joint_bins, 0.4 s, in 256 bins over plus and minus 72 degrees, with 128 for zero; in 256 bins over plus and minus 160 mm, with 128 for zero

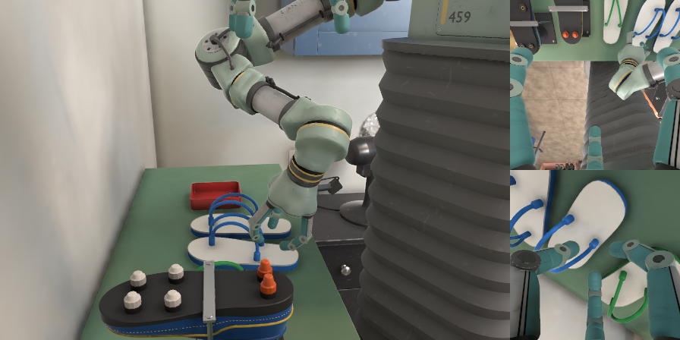R joints 62 30 -109 118 94 -125 88, 340 -209 863, 8 -42 -90, 61 74 -29, 41, tips 0 -29 147, 24 14 147, -24 14 146. L joints 111 1 -90 85 -107 113 -43, 446 -80 1242, 0 0 -100, 0 -100 0, 142, tips 0 82 147, 71 -41 147, -71 -41 147. Torso joints 507. Base. Camera 774 336 1257, -55 -76 -36, -81 59 0

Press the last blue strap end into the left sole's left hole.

146 138 123 138 162 126 131 89 128 127 128 128 128 128 128 128 128 128 128 128 128 128 128 128 255 128 128 128 128 128 128 128 128 128 128 128 128 128
